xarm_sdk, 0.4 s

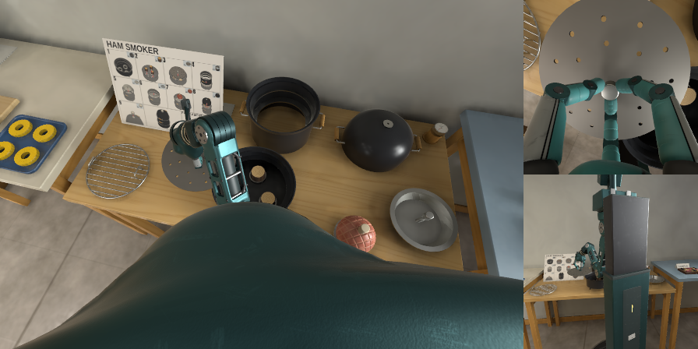R 491 111 176, 26 8 -96, -44 -88 -19, 18, tips 0 -18 151, 14 8 150, -15 9 151. Base. Camera 93 -11 776, 44 -8 -89, -17 -99 0
arm.set_servo_cartesian([491.1, 110.6, 176.1, -168.8, -11.3, -28.8])
arm.set_gripper_position(101)
arm.move_thumb(0.0, -17.8, 151.2)
arm.move_index(14.1, 8.1, 150.2)
arm.move_middle(-15.0, 8.6, 151.1)
base.move(0.0, 0.0, 0.0)

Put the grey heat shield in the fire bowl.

arm.set_servo_cartesian([446.2, 15.6, 166.8, -169.7, -11.2, -35.9])
arm.set_gripper_position(16)
arm.move_thumb(0.0, 1.0, 141.2)
arm.move_index(-6.7, -4.7, 136.3)
arm.move_middle(7.8, -5.2, 136.2)
base.move(0.1, 0.0, 0.0)
